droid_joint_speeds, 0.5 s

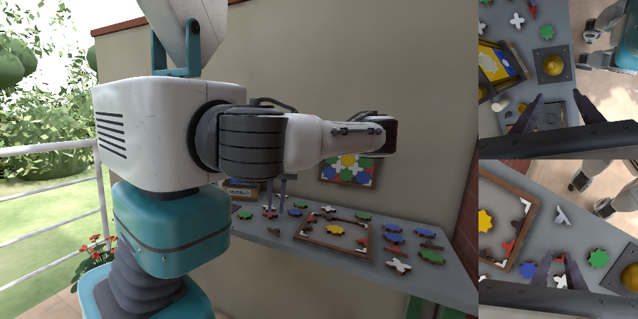R joints 89 14 -96 94 -92 83 44, 430 -4 45, 2 1 -100, -59 81 0, 28. L joints 103 71 -79 135 110 -103 -5, 298 267 190, 0 0 -100, -95 -30 0, 70. Torso joints 379. Base. Camera -179 -454 390, 67 71 -22, 73 -69 2

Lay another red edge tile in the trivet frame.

[-0.03, -0.12, -0.01, -0.09, 0.01, 0.02, 0.12, 0.78, 0.00, 0.00, 0.00, 0.00, 0.00, 0.00, 0.00, 0.46, 0.000, 0.000, 0.000, 0.000]
